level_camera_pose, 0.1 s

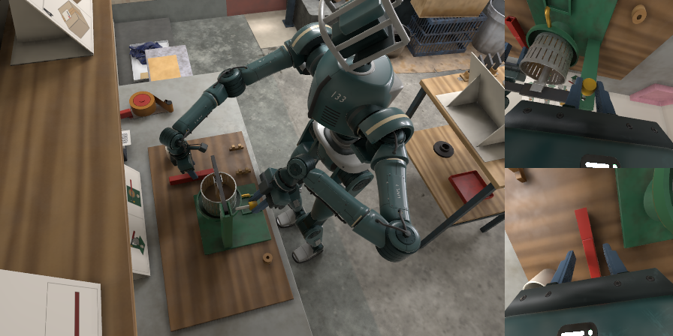R -171 1124 725, 24 97 6, 26 -1 -97, 52. L 52 952 493, -56 82 -15, 25 0 -97, 24. Base. Camera 2050, 4 83 55, 100 -5 0
R457781431524597506526499403052 L513738373444582485525500403024 B500500500

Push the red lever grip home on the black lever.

R458787432524597506526499403037 L511738373444582485525500403000
